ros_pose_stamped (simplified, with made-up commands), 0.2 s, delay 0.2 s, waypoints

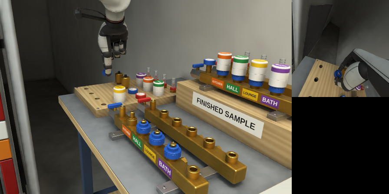R 667 129 968, 0 0 -100, 47 88 0, 14, tips 22 44 176, 22 94 178, 9 64 89, -15 61 80, -31 59 73. Base. Camera 153 -672 1202, 62 70 -34, 75 -66 2
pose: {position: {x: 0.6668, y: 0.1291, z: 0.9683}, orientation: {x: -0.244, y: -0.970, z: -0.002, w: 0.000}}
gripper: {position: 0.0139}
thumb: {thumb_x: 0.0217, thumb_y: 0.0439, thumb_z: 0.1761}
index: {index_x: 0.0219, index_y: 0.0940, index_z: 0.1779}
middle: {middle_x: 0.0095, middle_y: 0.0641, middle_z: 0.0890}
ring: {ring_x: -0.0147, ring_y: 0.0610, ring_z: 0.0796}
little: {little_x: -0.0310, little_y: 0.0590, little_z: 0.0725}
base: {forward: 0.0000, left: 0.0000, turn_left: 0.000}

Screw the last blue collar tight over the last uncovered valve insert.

pose: {position: {x: 0.6291, y: 0.0386, z: 0.9891}, orientation: {x: -0.275, y: -0.961, z: -0.001, w: 0.003}}
gripper: {position: 0.0000}
thumb: {thumb_x: 0.0225, thumb_y: 0.0562, thumb_z: 0.1726}
index: {index_x: 0.0236, index_y: 0.0808, index_z: 0.1747}
middle: {middle_x: 0.0095, middle_y: 0.0635, middle_z: 0.0893}
ring: {ring_x: -0.0151, ring_y: 0.0615, ring_z: 0.0791}
little: {little_x: -0.0301, little_y: 0.0587, little_z: 0.0731}
base: {forward: 0.0002, left: 0.0001, turn_left: 0.000}
